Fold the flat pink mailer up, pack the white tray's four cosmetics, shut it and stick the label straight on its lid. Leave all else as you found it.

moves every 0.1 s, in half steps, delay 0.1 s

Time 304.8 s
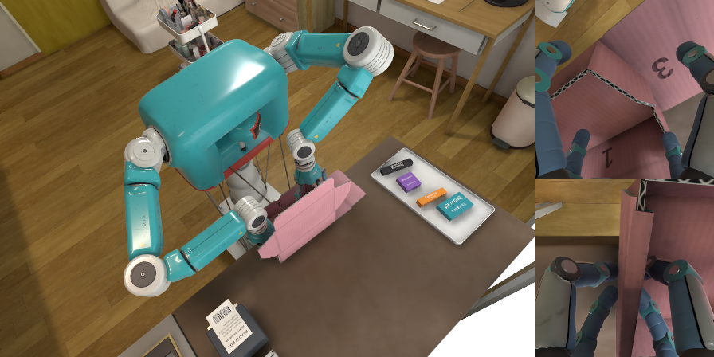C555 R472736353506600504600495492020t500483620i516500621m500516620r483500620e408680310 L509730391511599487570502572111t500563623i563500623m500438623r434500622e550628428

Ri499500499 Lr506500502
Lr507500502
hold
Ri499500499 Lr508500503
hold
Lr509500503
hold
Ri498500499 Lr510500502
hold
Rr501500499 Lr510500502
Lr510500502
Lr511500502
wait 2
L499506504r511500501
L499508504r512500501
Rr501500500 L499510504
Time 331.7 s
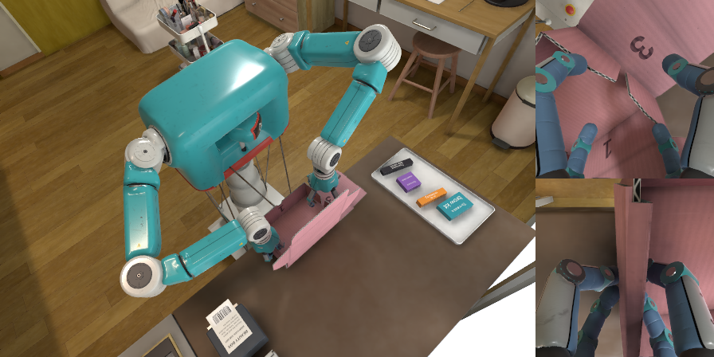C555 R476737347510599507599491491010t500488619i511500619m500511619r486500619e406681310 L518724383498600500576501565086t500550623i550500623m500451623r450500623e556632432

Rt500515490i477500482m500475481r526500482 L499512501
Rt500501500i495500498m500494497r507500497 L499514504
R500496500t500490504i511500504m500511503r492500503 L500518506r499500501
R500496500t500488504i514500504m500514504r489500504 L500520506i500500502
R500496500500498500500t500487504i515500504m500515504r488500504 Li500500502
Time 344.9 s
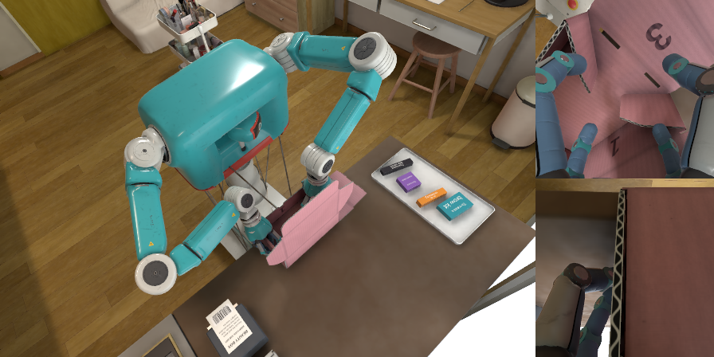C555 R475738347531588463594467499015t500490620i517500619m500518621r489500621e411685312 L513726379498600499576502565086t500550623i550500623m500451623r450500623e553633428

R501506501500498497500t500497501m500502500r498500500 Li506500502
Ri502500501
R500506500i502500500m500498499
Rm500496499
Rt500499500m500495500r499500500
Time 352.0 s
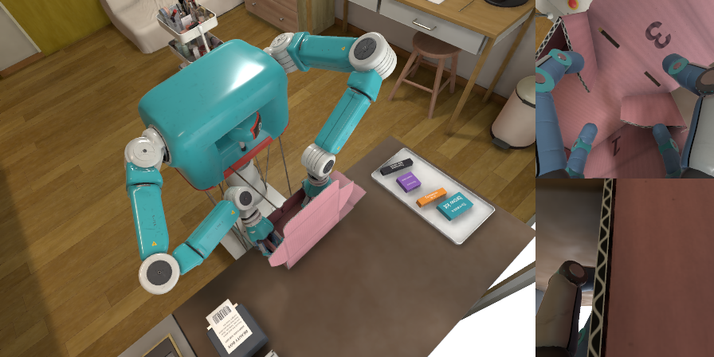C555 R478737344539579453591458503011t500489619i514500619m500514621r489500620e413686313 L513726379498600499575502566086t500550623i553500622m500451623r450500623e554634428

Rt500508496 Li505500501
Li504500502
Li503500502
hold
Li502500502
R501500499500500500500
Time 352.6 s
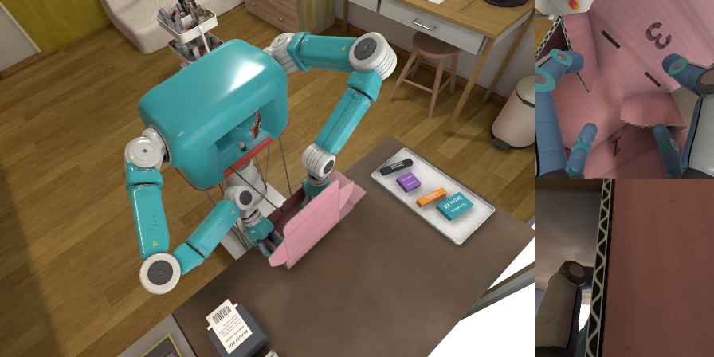C555 R478737344539579453591458503011t500489619i514500619m500514621r489500620e413686313 L513726379497600500575502566086t500550623i553500623m500451623r450500623e554634428

Li502500501r503500501
R503502497 Li501500501
hold
R500498500500500500500 Li501500501
hold
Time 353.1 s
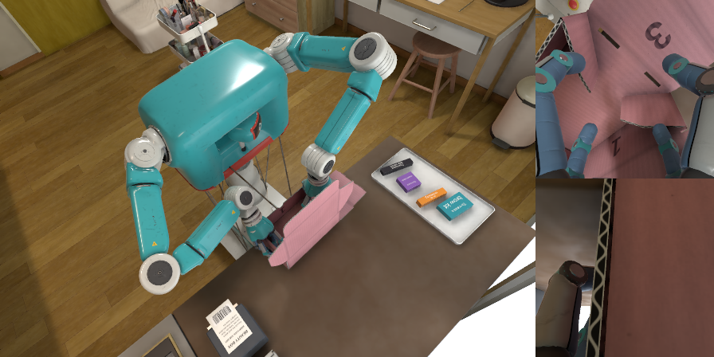C555 R478736344537581454591459502012t500489620i514500619m500514621r489500620e413686313 L513726379498600500575502566086t500550623i551500623m500451623r450500623e554634429

hold
Li501500501
Ri488500493m500485491r515500490 Li501500502
R500508500497500497500t500504498i494500497m500492496r508500496
R497524500493500493500t500499500i500500501m500501500r500500501
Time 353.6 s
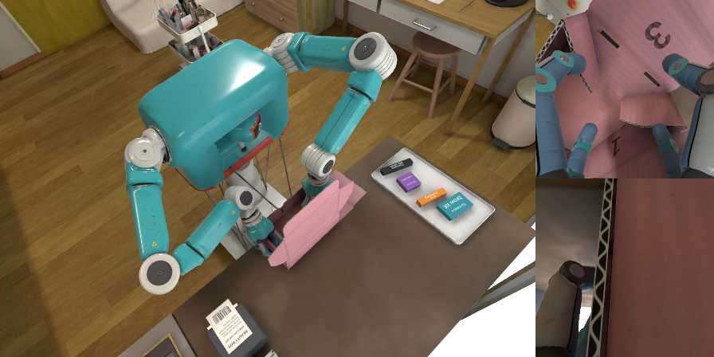C555 R478736344538580454591459503012t500489620i514500619m500514621r489500620e413686313 L513726379498600499576502566086t500550623i550500623m500451623r450500623e554634429

R496528502491500495500i500500501m500501500r500500501 Lr502500501
R496530502m500500501r501500500 Lr502500501
Rt500501500m500499500r501500499
R497528500
R497528500496498496500i500500499r502500499 Li500500501
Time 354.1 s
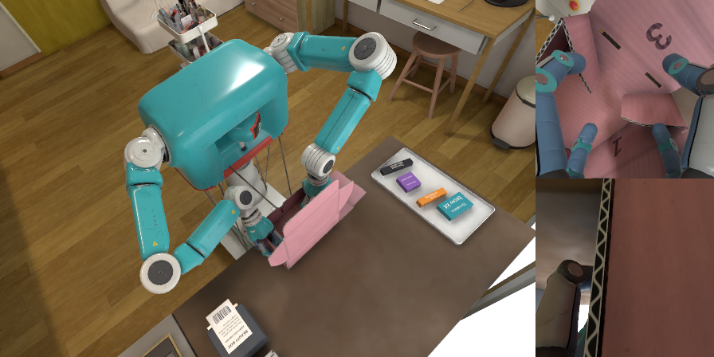C555 R478737344538579453591458503014t500488619i514500620m500515621r487500621e413687313 L513726379497600500576502565086t500550623i551500623m500451623r451500623e554634428

Rr502500499
Rt500500501m500498499r503500499 Lr501500501
hold
Ri500500501
Rr503500498 Li499500502r500500501
Ri499500501m500497499
Rr504500498
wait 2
Rm500496499
Rt500500501r505500498 Li499500502
hold
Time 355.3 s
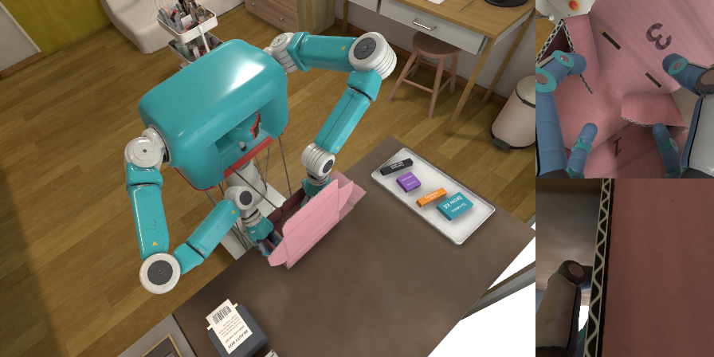C555 R478737344538579453591458502013t500489620i514500620m500515621r488500621e413687313 L513726379498600500576502565086t500550623i550500623m500451623r450500623e554634428

hold
Rr505500498
Rm500496498
Rr506500498
Ri499500500
Lr499500500
Rm500495498 Li498500502
Rr506500497
hold
R497526500494498498500
R497522500 Lr500500501
R499514501496498499500
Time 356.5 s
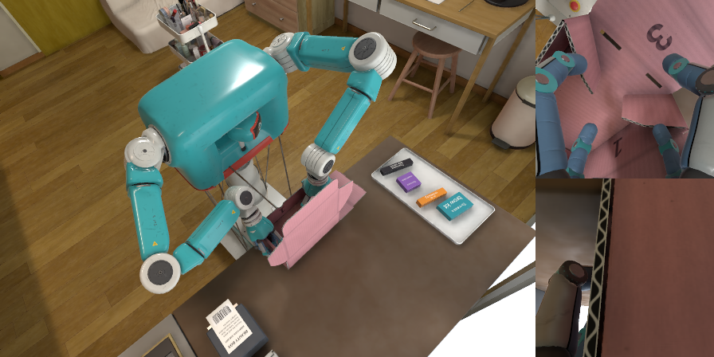C555 R478737344538580453591458502013t500489620i514500620m500515621r488500621e413687313 L513726379497600500576502565086t500550623i550500623m500451623r450500623e554634428

R500506500t500497501i501500499m500497498r504500497
R500500500493496502500t500494501i504500499m500500498r501500497 Li499500501r500500501
R501496499490496505500t500494501i505500499m500501498r500500497
R501492496485494508500t500495500i505500500r500500497
R502492494481490512500t500499500m500501500r499500499
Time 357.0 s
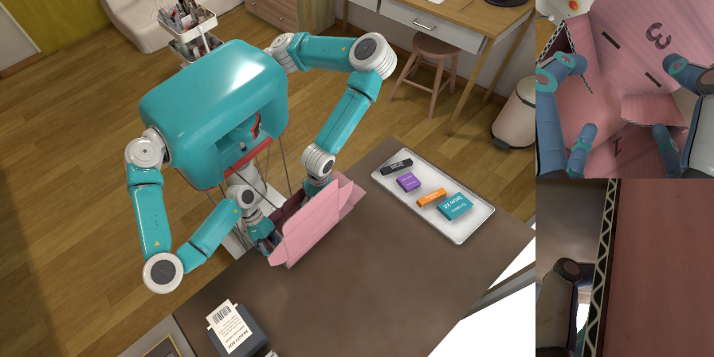C555 R478736344535579449593463507020t500483621i519500619m500516620r487500619e416686313 L513726379498600500576502565086t500550623i549500623m500451623r451500623e554634429

R502494494480490514500t500501499m500501500
R502496494482492511500m500502500r498500500
R502500494489496506500m500502501r498500501 Li501500501r499500501
R501504496492498503500i497500500r498500501
R500510497i496500500r498500502 Li502500502r498500501
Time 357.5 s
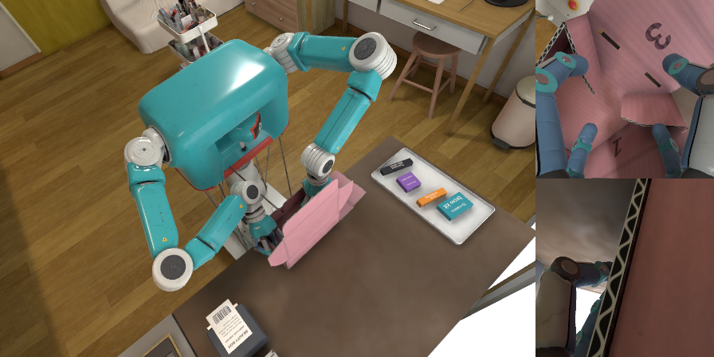C555 R479735343532575442595473516021t500483620i523500620m500518620r486500619e421684315 L513726379498600499576502565086t500550623i549500623m500451623r451500623e553634428

R500514497i495500500
R497514497499500499500i494500499r498500501
R497514497r499500501
Ri495500499 Li503500502
Ri495500499
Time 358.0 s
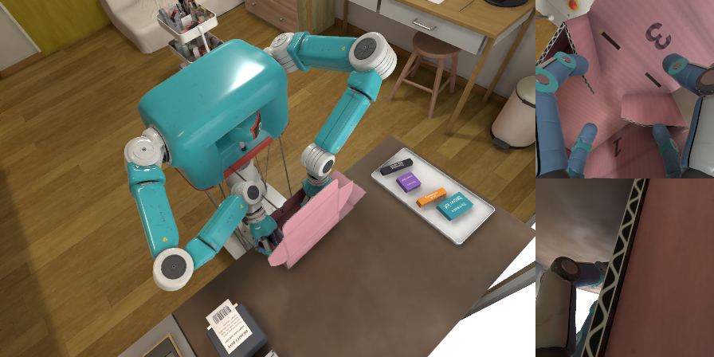C555 R479736343532576443595473517022t500483620i521500620m500519621r483500621e421685315 L513726379498600500576502565086t500550623i549500623m500451623r450500623e553634428

Ri495500499
Ri494500499 Li503500501
Rr501500500
Lr498500502
hold
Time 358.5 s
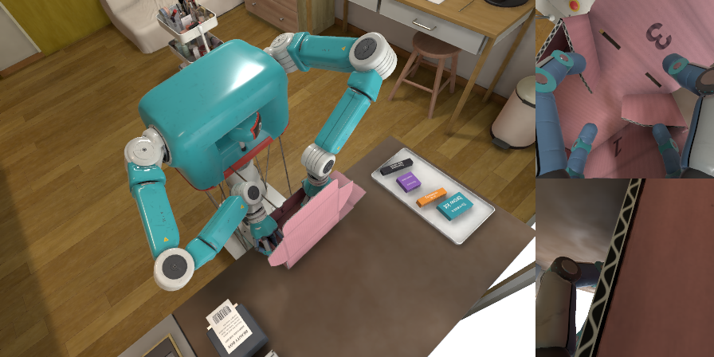C555 R479737343532575442595473517022t500483620i519500620m500519621r482500621e421685315 L513726379497600500576502565086t500550623i551500623m500451623r450500623e554634428

Rr502500499
Lr498500501
Rr503500499 Li499500502
R496508496497500500500r503500499
R496510496496500499500
R496514496e503504503 Li498500502
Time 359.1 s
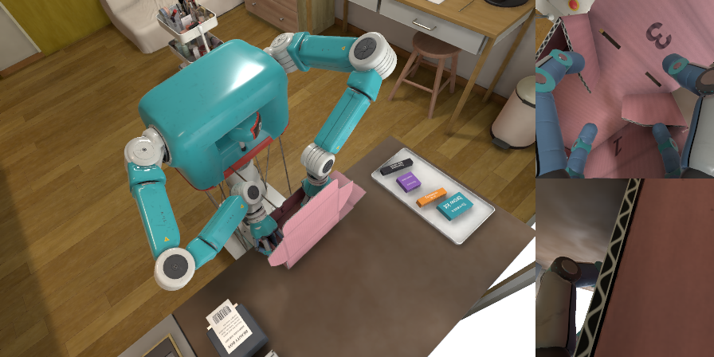C555 R479737343533574441594472517022t500483620i518500620m500519621r483500621e422686315 L513726379498600500576502565086t500550623i552500623m500451623r450500624e554634429

R496516496496500499500r504500498 Li497500502r498500500
R496518496
R494520498496502499500i497500500 Li496500502
R496520496r505500498
R496522496i498500500 Li495500502
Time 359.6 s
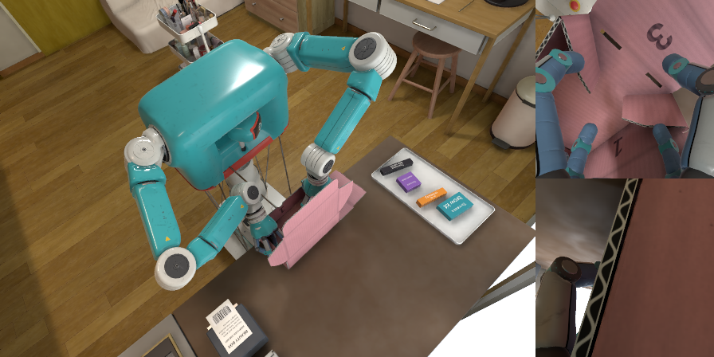C555 R479737343534573440594471518022t500483620i517500619m500519621r482500621e422686315 L513726379497600500576502565086t500550623i552500623m500451623r449500623e554634429

R496522496494500500500
Ri499500500r506500498 Li495500502
Li494500502
hold
R496520496i500500501r507500498 Lr500500501
R496516496 Li494500502
R497510497i501500501
R497502500497500500500r508500497 Li493500501r501500500
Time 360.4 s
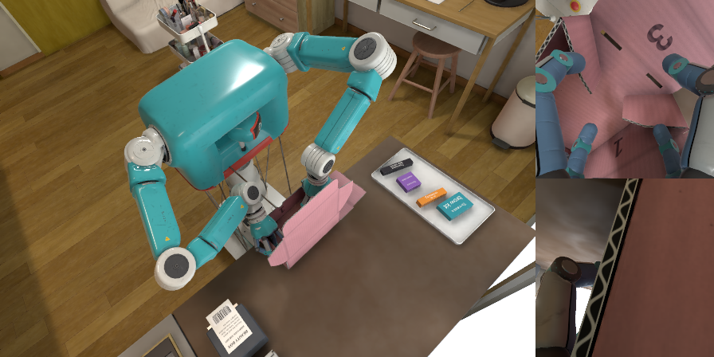C555 R479737343534573440594471518022t500483620i518500620m500519621r483500621e422686315 L513726379497600500576502565086t500550623i552500623m500451623r449500623e554634429

R497494500t500495501i507500502m500504501r500500499
R499486501497502500500t500493502i510500503m500506502r497500500
R499478501t500490503i514500503m500509502r491500501e510486501 Li493500502r500500501
R499476501499504501500t500492502i513500503r489500502e513478498
R499478499497506503500t500492501i514500501m500508501r486500501e517476499
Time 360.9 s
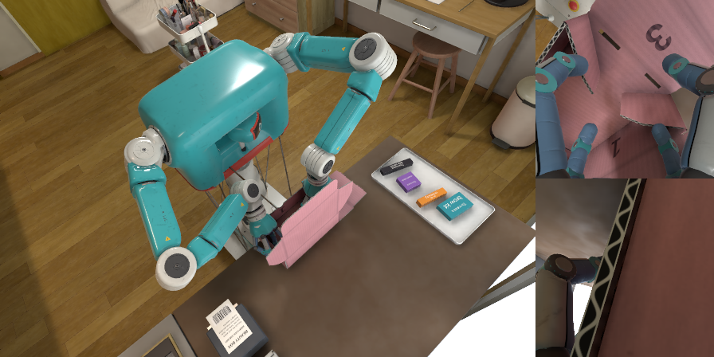C555 R479734343532573440595472516036t500476622i529500623m500525622r479500621e423684315 L513726379498600500576502565086t500550623i548500623m500451623r451500622e554634429

R500484497497506503500i510500500r491500501e515478498 Lr498500502
R498486496t500494501i510500500m500507501r492500501e514478502 Li497500502
R497486497500504503500i506500499e510478498
R497484497499506504500t500494500i506500499m500506500r494500500e513480501 Li498500502r497500501
R498484496497506503500i503500499r496500500e514480502 Lr497500501
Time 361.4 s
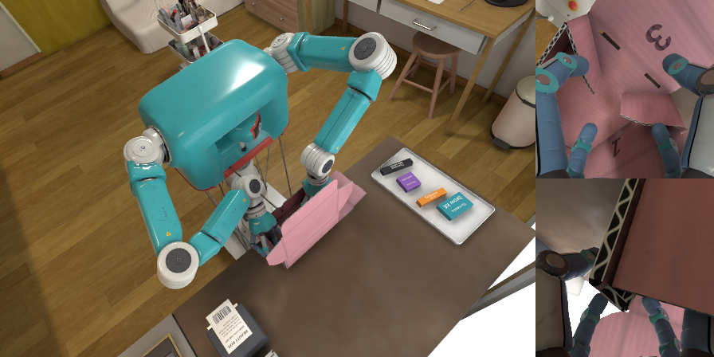C555 R478730343526573437596475512055t500466623i545500623m500534623r466500623e428677315 L513726379498600500576502565086t500550623i548500623m500451623r451500623e553633429

R500488497497506503500t500495500i503500499m500505500r495500500e514482502
R500490497497506503500i500500499r496500500e514480502 Li499500501
R498490496499506504500t500495500i501500499m500505500r494500500e514480505 Lr496500501
R498490496500506503500i499500500r496500500e511478502
R498492496499506501500t500494500i501500500m500506500r494500500e511480502 Li500500501
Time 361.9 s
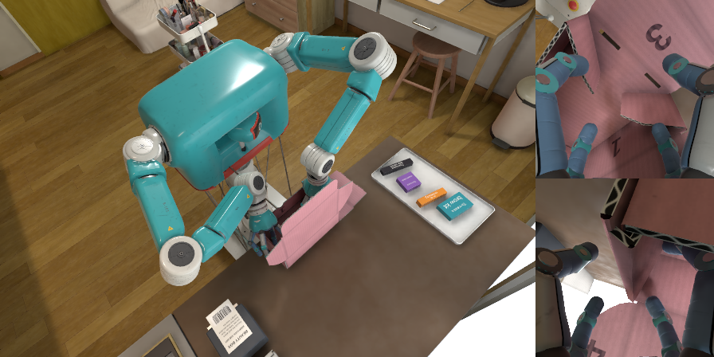C555 R478727342521572434597478506068t500459623i550500622m500540623r459500623e431671316 L513726379498600499576502565086t500550623i548500623m500451623r451500623e553634428

R498492496497506503500t500496500i500500501r496500500e511482502
R497494497499504504500t500495500i501500500m500506500r494500500e510484504
R497494497499504504500i500500501e510484504 Li500500502r495500501
R498494496497506503500t500495500i501500500m500506500r494500500e513484506 Li501500502
R500492497497506503500r496500500e513484506
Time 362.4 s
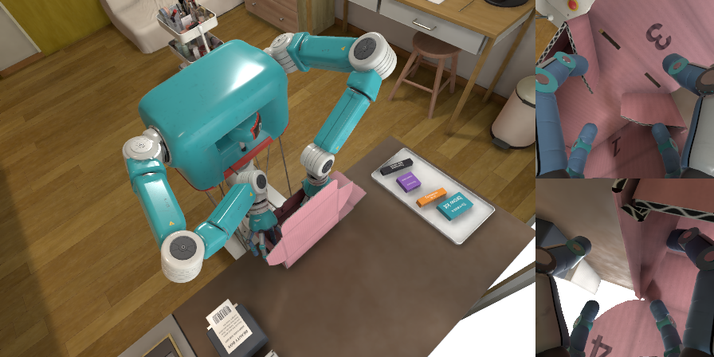C555 R477725341516571432598480502081t500453623i554500623m500547623r453500623e434666317 L513726379498600499576502565086t500550623i549500623m500451623r451500623e553634428

R497492497499506504500t500494500i502500500m500506500r495500500e510480504 Lr495500501
R497492497t500496500m500504500r496500500e510480506 Li501500501
R497492497499504501500e509482505 Lr494500501
R497494497499506501500i499500501e509484505 Li502500501
R497496497500508500500i497500501e507486504
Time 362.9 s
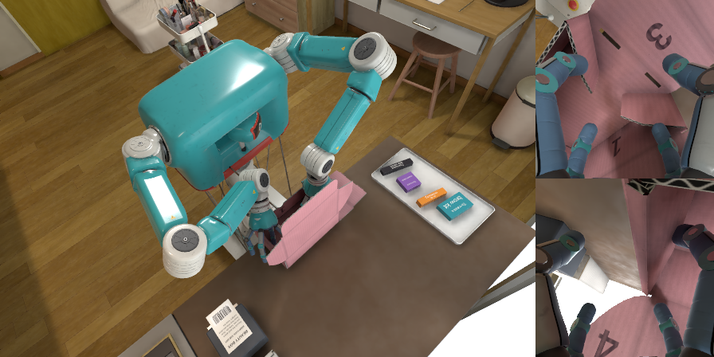C555 R476724341511571430598482498091t500448623i559500623m500552623r448500623e437662318 L513726379498600499576502565086t500550623i549500623m500451623r451500623e553634428

R494498498501510496500i496500501e506488505
R490500499501514493500i494500501e506490505
R490500499501516490500i494500501e506482502 Lr494500500
R490500499501514490500i493500501e507482507 Li502500501
R493498499501510493500i492500501e504484504 Lr493500500
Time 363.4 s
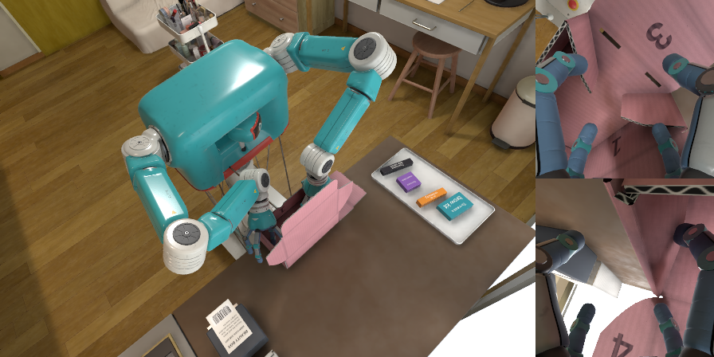C555 R474724340507571430596476486091t500448623i559500623m500552623r448500623e438658319 L513726379498600499576502565086t500550623i549500623m500451623r450500623e553634428

R496498499500506497500i492500500
Ri491500500 Li502500501
Ri491500500
R500498500500500500500i491500500 Li503500501
hold
